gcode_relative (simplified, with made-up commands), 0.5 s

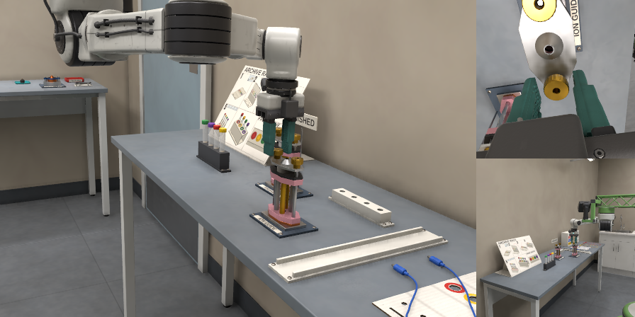R 709 -137 995, 0 0 -100, -100 -10 0, 36. Base. Camera 188 -1089 1277, 39 88 -27, 92 -40 3

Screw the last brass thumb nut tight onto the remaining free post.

G91 G1 X-11.4 Y-27.8 Z58.6 A0.0 B0.0 C0.0 S70.4
